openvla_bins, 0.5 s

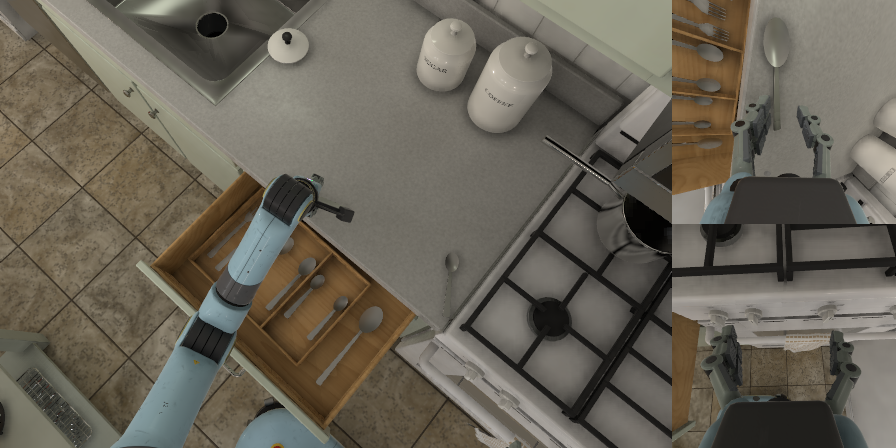R 370 448 843, 47 -30 83, 75 63 -19, 104. L -47 -66 1008, 15 -11 98, 40 -90 -16, 36. Camera 1889, 0 -29 -96

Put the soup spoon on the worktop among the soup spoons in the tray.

128 128 128 128 128 128 255 127 129 126 119 127 129 88
